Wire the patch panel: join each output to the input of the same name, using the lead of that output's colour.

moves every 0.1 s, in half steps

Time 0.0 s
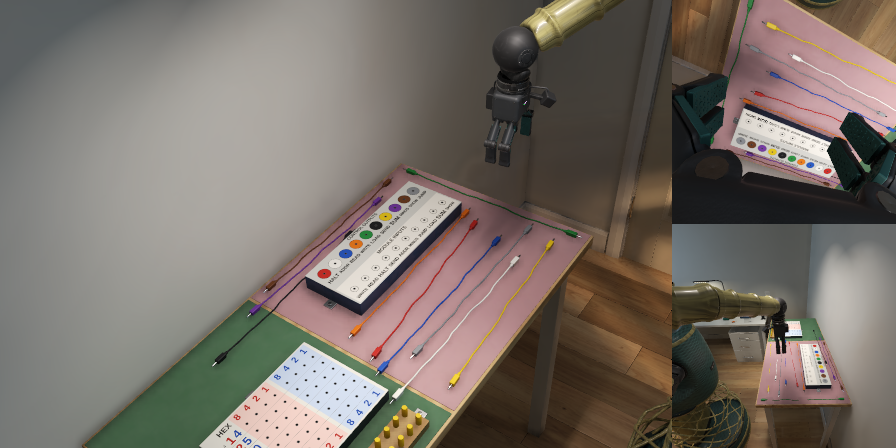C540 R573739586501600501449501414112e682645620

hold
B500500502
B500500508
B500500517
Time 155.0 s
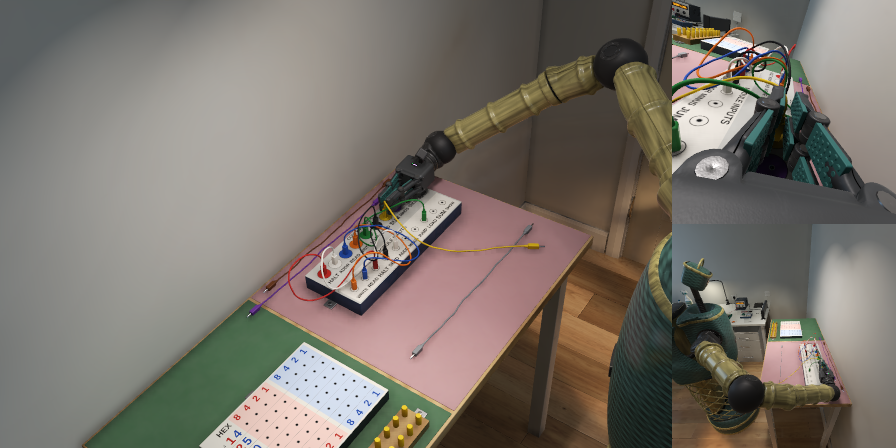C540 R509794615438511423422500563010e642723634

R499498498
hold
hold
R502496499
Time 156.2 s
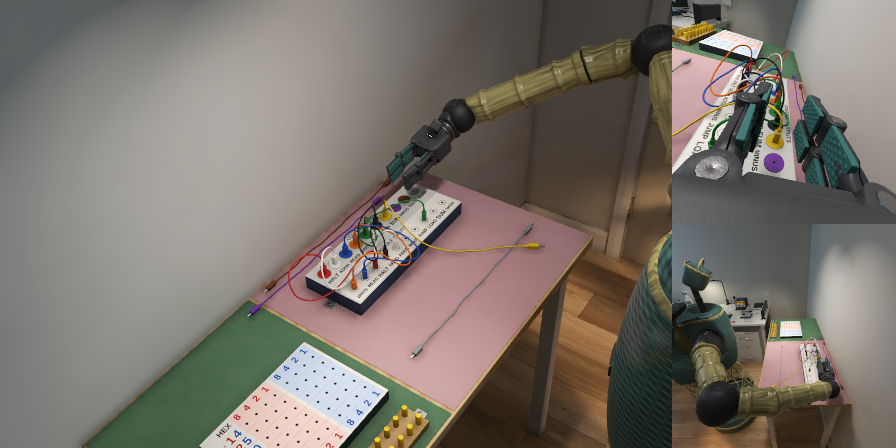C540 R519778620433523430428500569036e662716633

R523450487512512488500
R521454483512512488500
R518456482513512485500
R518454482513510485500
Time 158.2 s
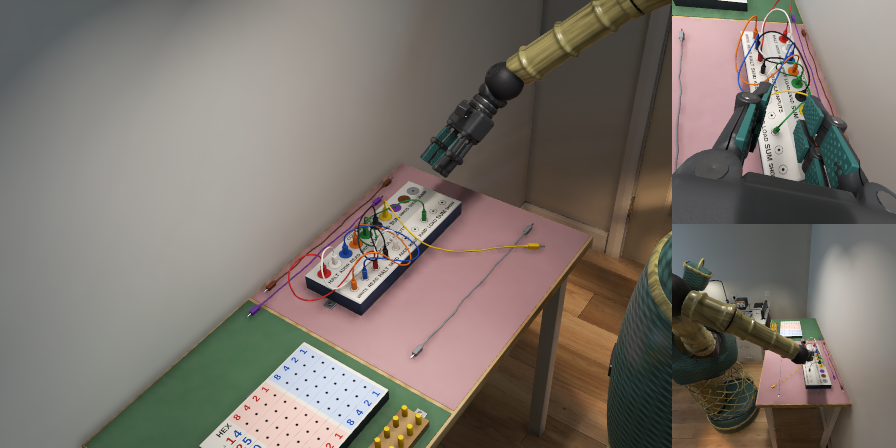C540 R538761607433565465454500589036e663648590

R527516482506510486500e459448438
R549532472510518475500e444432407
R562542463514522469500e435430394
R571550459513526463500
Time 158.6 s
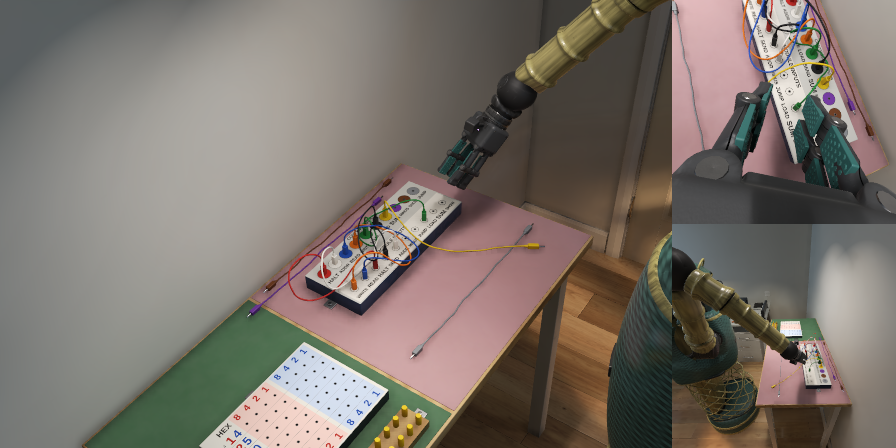C540 R549769601442579480467500594036e653635573

R580556459511530459500
R583562460509530455500
R582560463509530454500
R585564463504530454500
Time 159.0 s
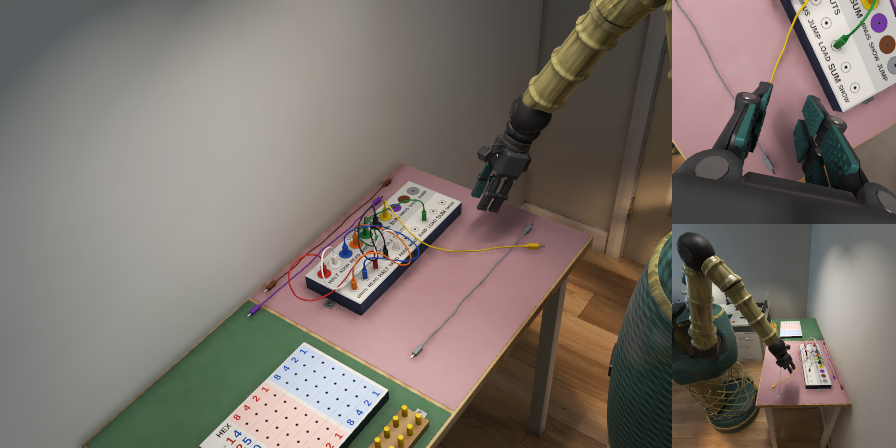C540 R567781593467594497489500599036e629626547

R590568465501530453500
R584572471501528455500e327542408
R570572475500524462500e348554443
R549566483499516474500
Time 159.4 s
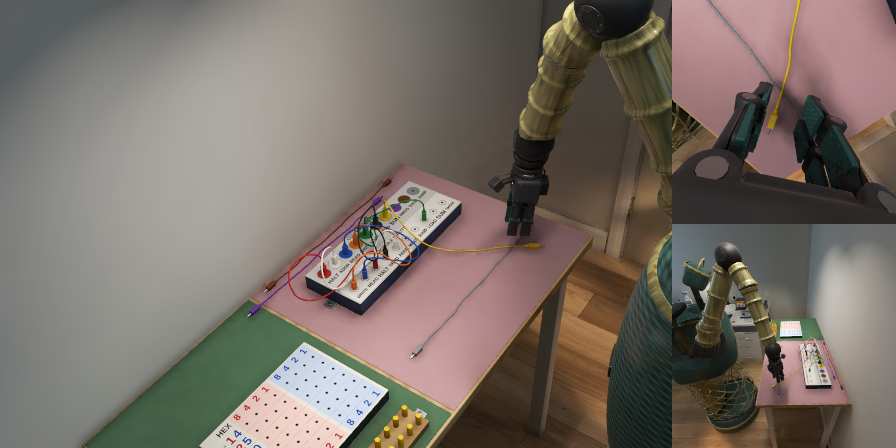C540 R584796588495600501509500600036e597633529

R530560492497508486500
R513548496498504492500
R504532498
R499514498
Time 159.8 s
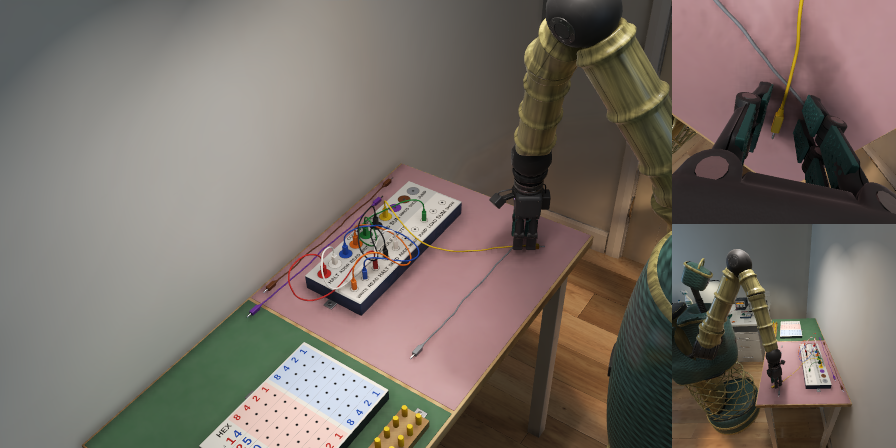C540 R586805587500600500511500599036e588639535

R501504497
hold
R500500500
hold
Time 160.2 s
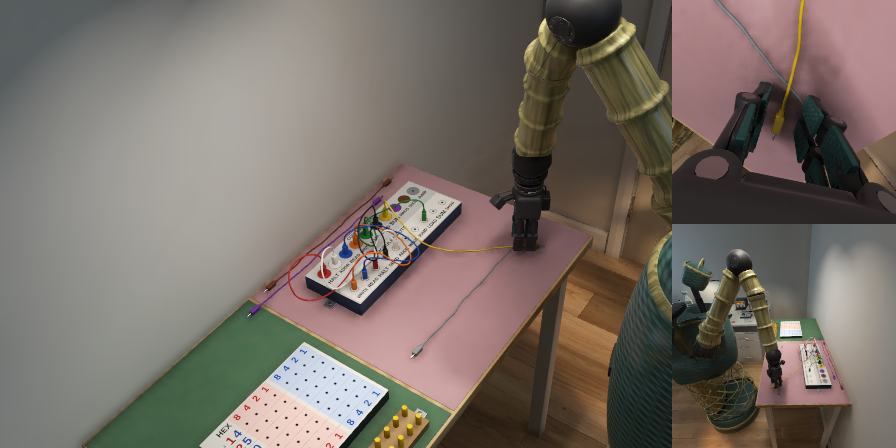C540 R586806587500600500511500599036e588639536

hold
R500500500
hold
R500500500
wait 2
R530504494500500500484
R556508491
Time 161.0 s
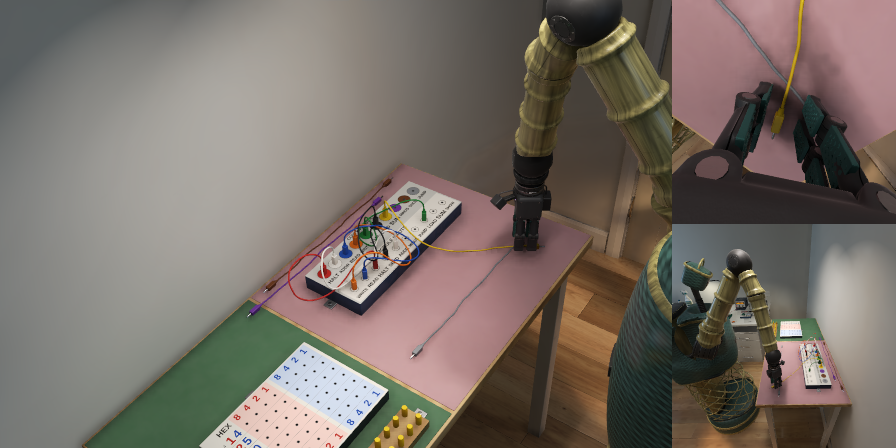C540 R588806587501600500511500599035e590639537

R543516492
R514520497
R488516499
R479504502
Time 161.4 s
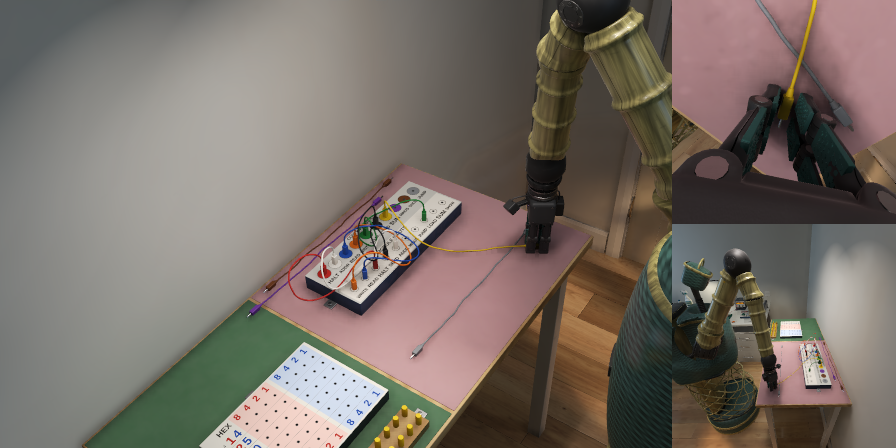C540 R593809586500600499511501599020e594639545

R475500503
R475502503
R474504501
R475506503
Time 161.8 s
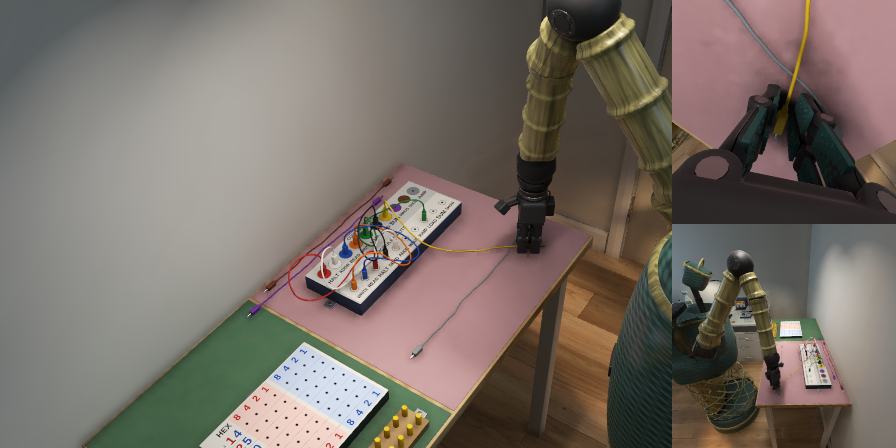C540 R588809587500600500511500599020e589640542

R483506502
hold
R496506502501500502480
R498506501
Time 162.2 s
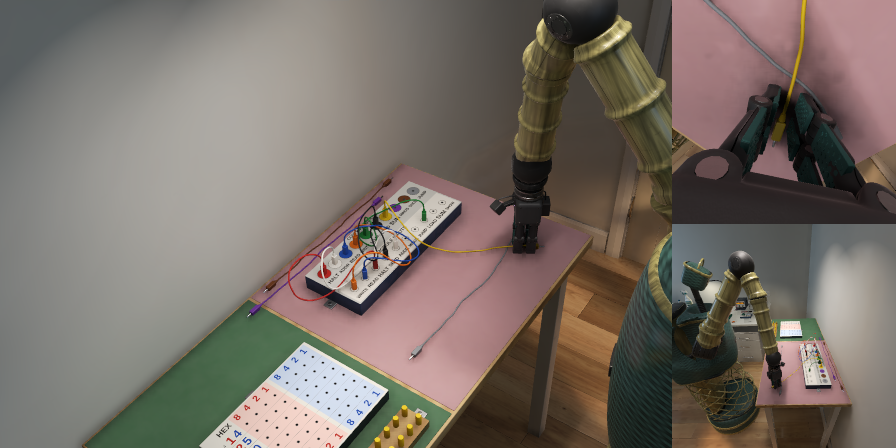C540 R586809587500600500511500599016e588641541

hold
hold
hold
hold
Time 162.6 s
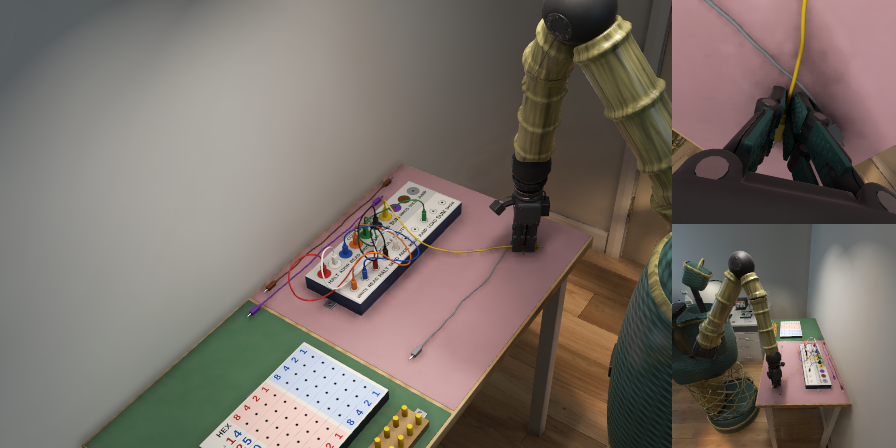C540 R586810587500600500511500599010e588641541

R498492501
R498476501
R496450497501494506500
R491432495501486515500
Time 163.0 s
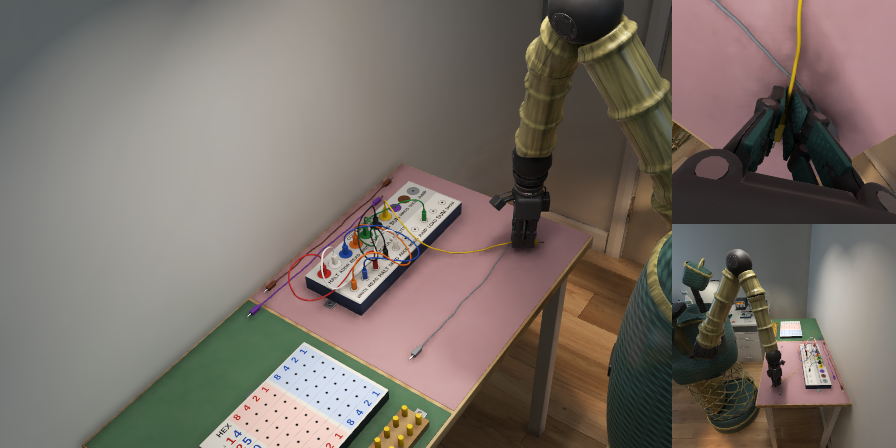C540 R586806587499600500510500599010e591637536

R479426502501474529500
R467430509500466538500
R460444517497466544500e689468591
R457456521494472547500e677496608
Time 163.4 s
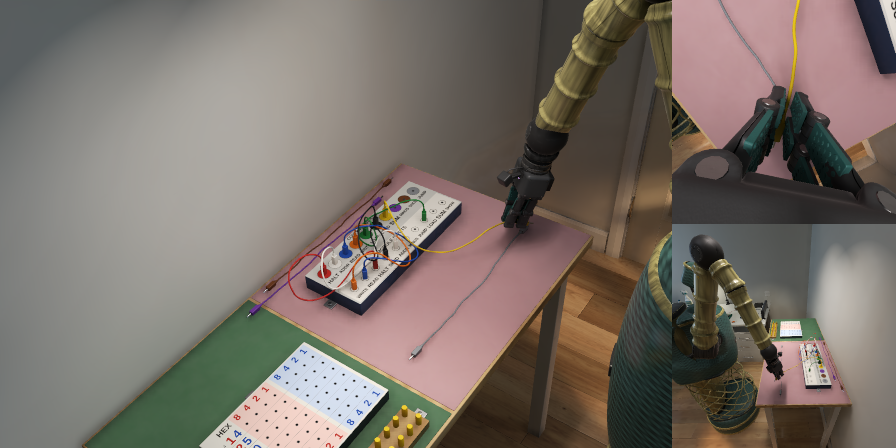C540 R580791588477597498490500600010e625627546

R457464525492480548500e658518610
R460466528490490549500e611524586
R461468530489494550500e565526566
R455466535489498554500e553534572
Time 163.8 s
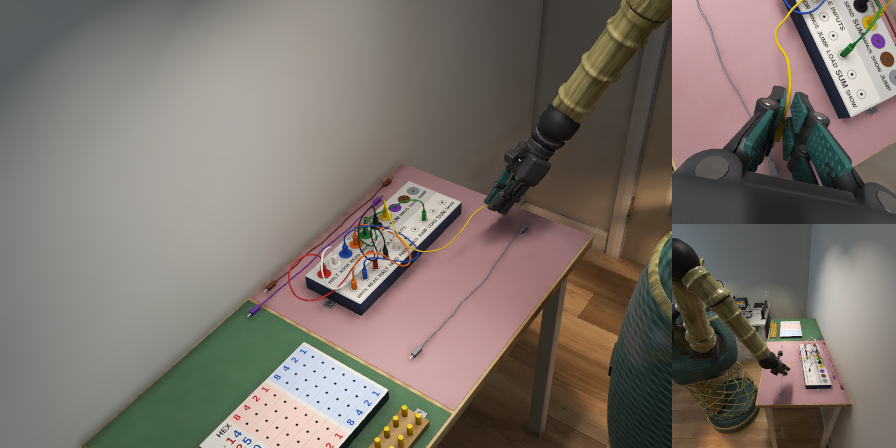C540 R571783593445583487477501597010e648631564

R453466541489500559500e556548588
R456468546488506563500e543554593
R457470545488510562500e511556586
R454474542490520558500e477550571
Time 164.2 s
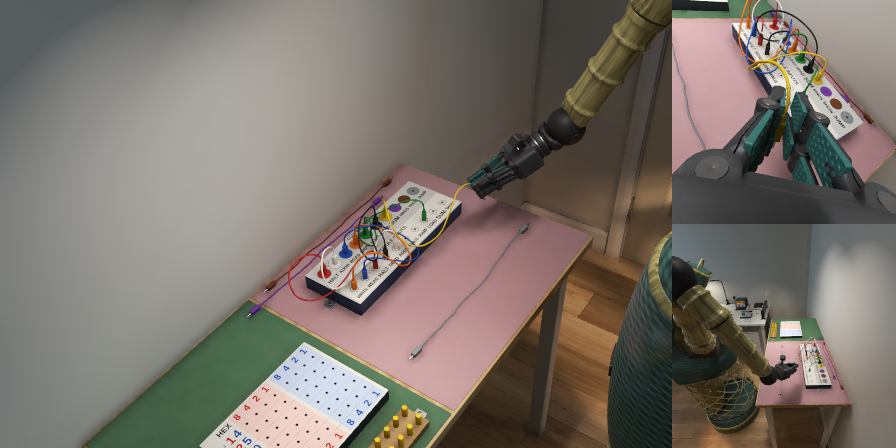C540 R560775603413546482480500598010e655641582

R451482541493530554500e446548562
R455498535497538548500e414552557
R458516529500540542500e418564564
R459534520502532532500e444580578
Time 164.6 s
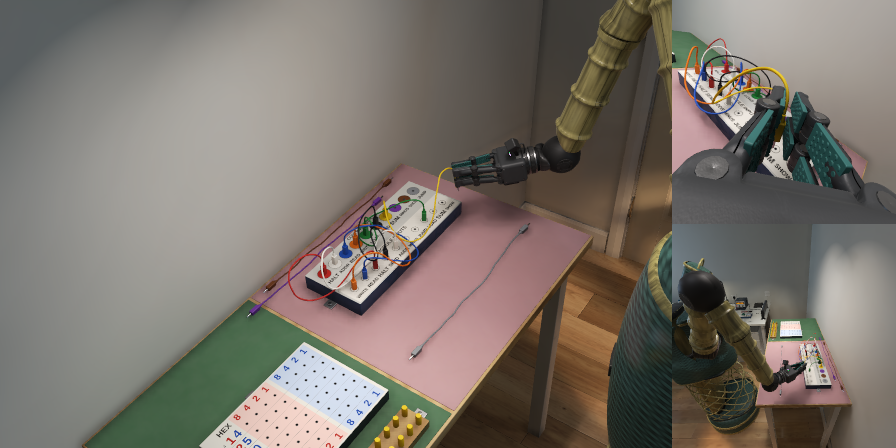C540 R550774611401512504504500600010e640652594

R459546516502524523500e465588579
R459548511e467574560
R460542504500504504500e466554539
R468528498
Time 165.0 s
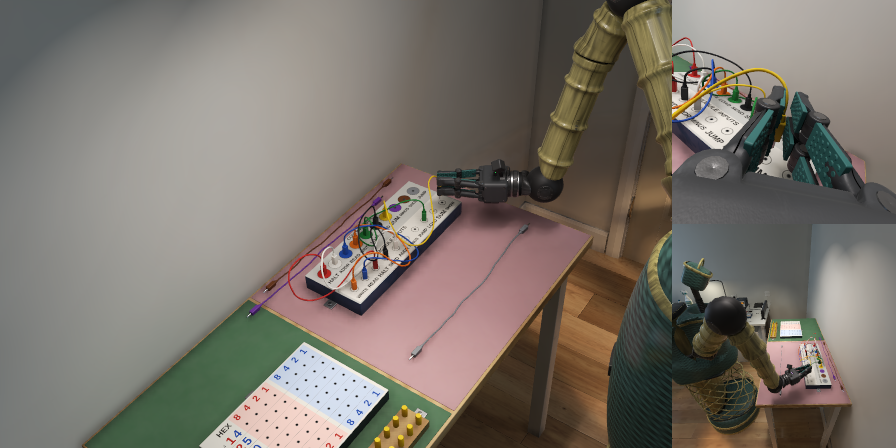C540 R541783614401501515515499599010e633667607

R479518499
R491508500
R497504499
hold
